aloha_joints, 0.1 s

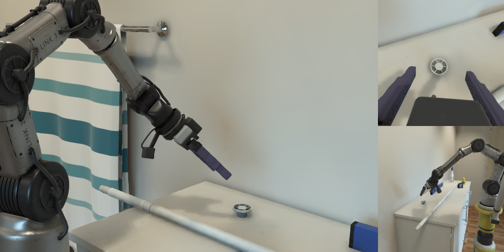R joints -19 -17 73 75 -67 40 99, 471 13 118, 57 -43 -70, -53 -85 9, 80. Camera -327 -626 447, 72 66 -22, 68 -73 1
[-0.334, -0.289, 1.274, 1.310, -1.161, 0.706, 1.730, 1.00]

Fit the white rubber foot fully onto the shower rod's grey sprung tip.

[-0.314, -0.266, 1.372, 1.236, -1.218, 0.688, 1.913, 1.00]
